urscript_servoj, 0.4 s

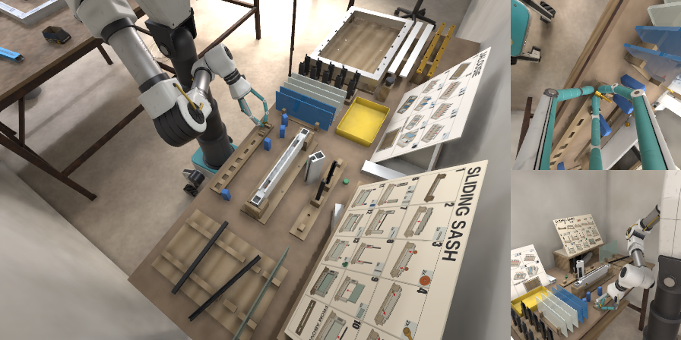R joints 47 19 -128 120 1 -96 126, 303 21 823, 52 -1 -85, 85 -2 52, 11, tips 0 -12 199, 10 6 199, -11 6 199. Torso joints 528. Base. Camera 668 -545 1590, -31 40 -86, 86 51 -7
servoj([0.8218, 0.3361, -2.2291, 2.0911, 0.0192, -1.6708, 2.2060])
rq_move(239)
set_thumb([0.000, -0.012, 0.199])
set_index([0.010, 0.006, 0.199])
set_middle([-0.011, 0.006, 0.199])
set_torso([0.528])
set_base([0.000, 0.000, 0.0000])

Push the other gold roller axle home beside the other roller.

servoj([0.8120, 0.3346, -2.2320, 2.1040, 0.0089, -1.6920, 2.2085])
rq_move(255)
set_thumb([0.000, -0.008, 0.198])
set_index([0.003, 0.004, 0.197])
set_middle([-0.004, 0.004, 0.197])
set_base([0.000, 0.000, -0.0002])
